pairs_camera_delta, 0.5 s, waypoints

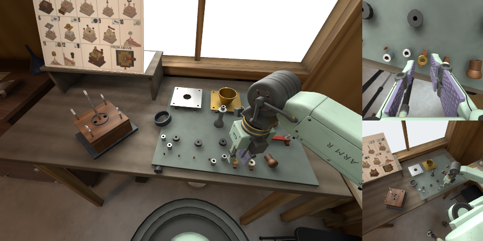R 172 112 481, 0 66 75, 99 -13 11, 29. Base. Camera 485, 0 -67 -75

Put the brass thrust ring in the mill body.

position x=+0 y=+11 z=+14 rotation rx=-0.1 ry=+0.1 rz=-0.3 | base forward=+0 left=+0 turn_left=+0.0
